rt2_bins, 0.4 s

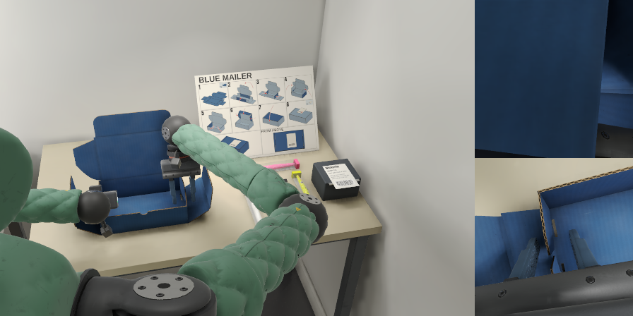R 829 -169 900, -37 -9 -93, -24 97 0, 45. L 821 80 902, 81 19 -55, -23 97 0, 2. Base. Camera -293 -334 1880, 81 1 -59, 2 -100 2

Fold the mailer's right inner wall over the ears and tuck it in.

0 128 119 188 172 115 119 151 128 128 128 128 128 128 254 128 128 128
